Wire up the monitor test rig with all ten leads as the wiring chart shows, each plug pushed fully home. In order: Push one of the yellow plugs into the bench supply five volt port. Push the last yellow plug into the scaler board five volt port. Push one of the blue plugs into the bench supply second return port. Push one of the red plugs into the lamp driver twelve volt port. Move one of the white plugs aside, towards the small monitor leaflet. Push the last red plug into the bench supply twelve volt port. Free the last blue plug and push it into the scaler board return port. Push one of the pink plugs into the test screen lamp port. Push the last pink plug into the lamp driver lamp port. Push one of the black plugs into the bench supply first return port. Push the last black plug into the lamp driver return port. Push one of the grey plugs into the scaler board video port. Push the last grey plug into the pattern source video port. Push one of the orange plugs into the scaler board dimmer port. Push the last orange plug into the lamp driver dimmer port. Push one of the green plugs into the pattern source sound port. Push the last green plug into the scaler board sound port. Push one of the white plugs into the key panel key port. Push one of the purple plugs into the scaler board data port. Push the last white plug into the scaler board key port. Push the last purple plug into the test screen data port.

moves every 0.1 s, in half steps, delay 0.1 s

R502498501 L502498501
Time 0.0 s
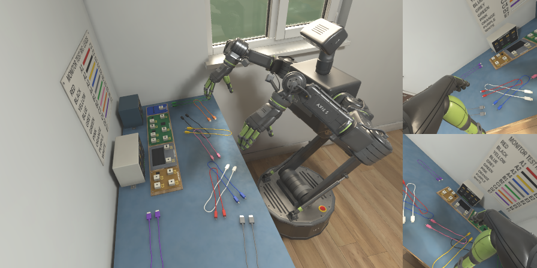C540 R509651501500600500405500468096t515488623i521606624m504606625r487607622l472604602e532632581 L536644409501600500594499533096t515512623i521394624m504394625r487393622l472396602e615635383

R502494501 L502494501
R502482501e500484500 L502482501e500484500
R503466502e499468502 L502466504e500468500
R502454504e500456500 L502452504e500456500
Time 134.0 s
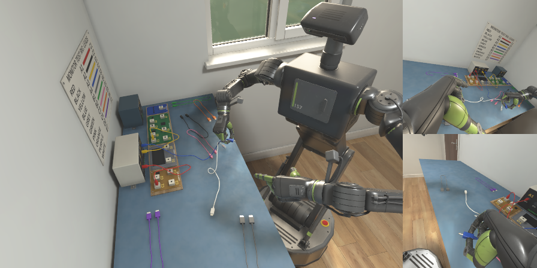C540 R518701469535590474440500420002t516534607i518556610m507545563r490543556l478541551e552671568 L545654379488550586599500514072t515512623i515394624m506457575r490460566l478461560e650647345

R503498468500492500500 B500500475
R503498468500490500500 B500500476
R500498468500490500500 B500500476
R500498468499490502500 B500500476
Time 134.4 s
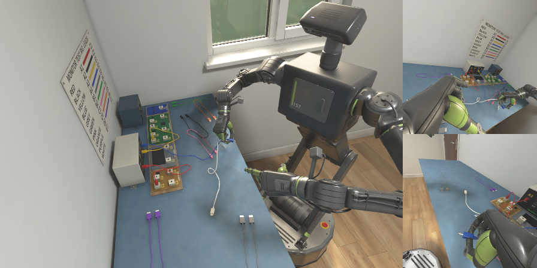C540 R518701470535590474440500420002t516534607i518556610m507545563r490543556l478541551e549671569 L539654384495550586600500506072t515512623i515394624m506457575r490460566l478461560e641647342

R502498470497492500500t500513494i503486491 B500500476
R502498470498492499500 B500500477
R501496471500492500500 B500500478
R502496472500492500500 B500500479
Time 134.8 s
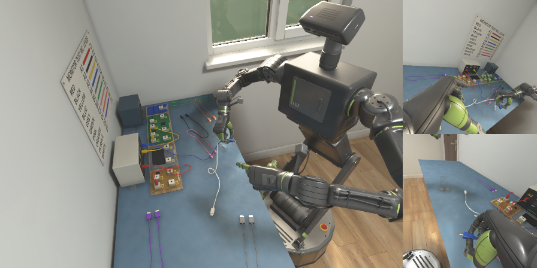C540 R518701470535590473439500420001t516534607i518556610m507545563r490543556l478541551e548671570 L533654389501550587600500499072t515512623i515394624m506457575r490460566l478461560e632647341

R504498473500492500500 B500500479
R503498475499492502500 B500500480
R502498477499492502500 B500500482
R501498478500494500500 B500500483
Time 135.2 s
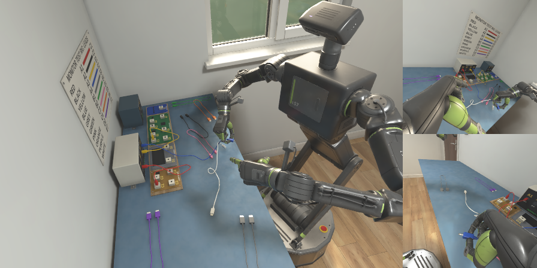C540 R518701470535590473439500420001t516534607i518556610m507545563r490543556l478541551e548673570 L528654395507550586600500492072t515512623i515394624m506457575r490460566l478461560e622647340

R502498480500494500500 B500500484
R501498481500494500500 B500500486
R502498484 B500500487
R503498485498496499500 B500500489
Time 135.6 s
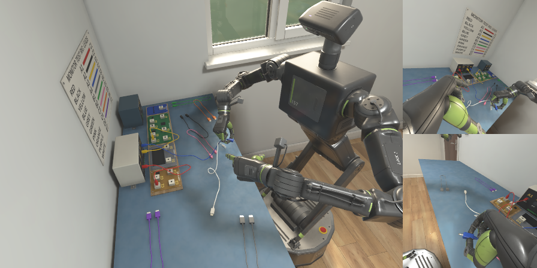C540 R518701470535590474439500421001t516534607i518556610m507545563r490543556l478541551e548675570 L525654398510550586599500488072t515512623i515394624m506457575r490460566l478461560e618647340

R502498487 B500500490
R500496490499496502500 B500500492
R503498492 B500500493
R502498494500498500500 B500500495
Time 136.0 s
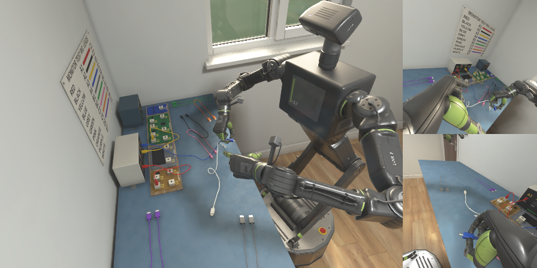C540 R518701470535590473439500421001t516534607i518556610m507545563r490543556l478541551e549677569 L523654401513550586599500485072t515512623i515394624m506457575r490460566l478461560e613647340

B500500497
R501498498
hold
hold
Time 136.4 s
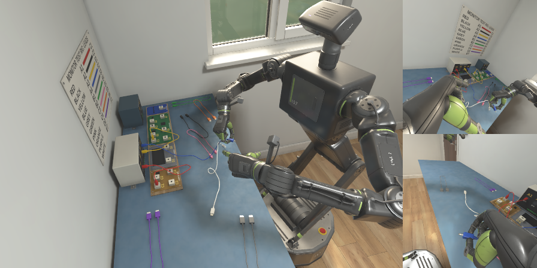C540 R518701470535590473439500421001t516534607i518556610m507545563r490543556l478541551e549677569 L523654402513550586599500485072t515512623i515394624m506457575r490460566l478461560e612647340

hold
L493520495497500500500t500491502i500509502
L482544487492500501500t500488502i500511502
L471568482483502503500t500487501i500513500
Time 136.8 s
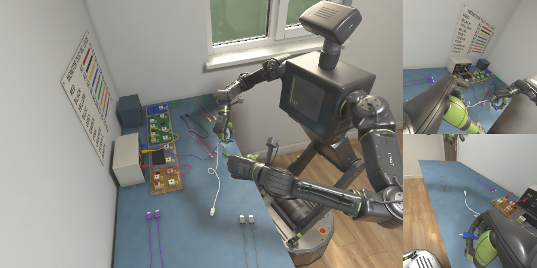C540 R518701470535590473439500421001t516534607i518556610m507545563r490543556l478541551e549677569 L522657401513551585599500485064t515507624i515400625m506457575r490460566l478461560e612648340

L465582477477502505500t500491498i500511494
L460594474470502508500t500491492i500511488
L458598473463502508500t500489485i501511483e465510515
L459598476460504508500t501490484i501510488e462506515
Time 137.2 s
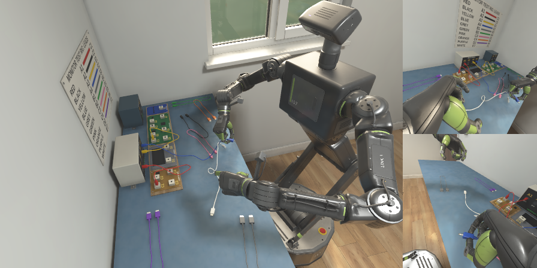C540 R518701470535590473439500421001t516534607i518556610m507545563r490543556l478541551e549677569 L512679394512569571598501482037t516490617i516420613m506457575r490460566l478461560e604653343

L457598474460504508500t501489489i501510494e460508518
L455600473458502507500t501488495i501510499
L452596471461502507500t500492499i500505500
L450588467467504506500t500498500i500504500
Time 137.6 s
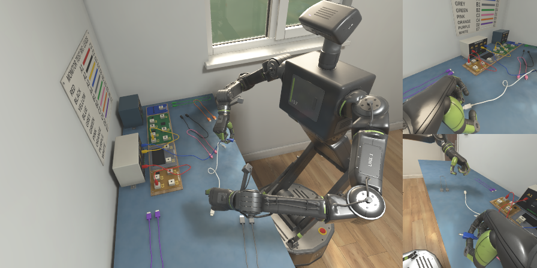C540 R518701470535590473439500421001t516534607i518556610m507545563r490543556l478541551e549677569 L503699389510586550598501480019t517478607i517431607m506457575r490460566l478461560e598654347

L447576465472502505500
L450558467480500503500t500501500
L459538471488500504500t501497500
L478518482t500499500i500501500
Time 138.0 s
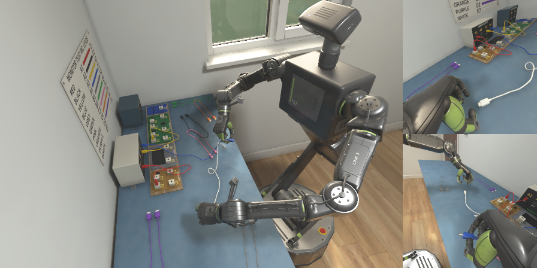C540 R518701470535590473439500421001t516534607i518556610m507545563r490543556l478541551e549677569 L492714381509593535597499478017t517477607i517433608m506457575r490460566l478461560e586658355

Rt500513493i503486490 L495504494t500495498i501506498m500500498r500500498l501500498
Lt500498499i500502499m500500499r500500499l501500499
L502496501i500498500r500500501
Lt500500501m500500501r500500501l500500501
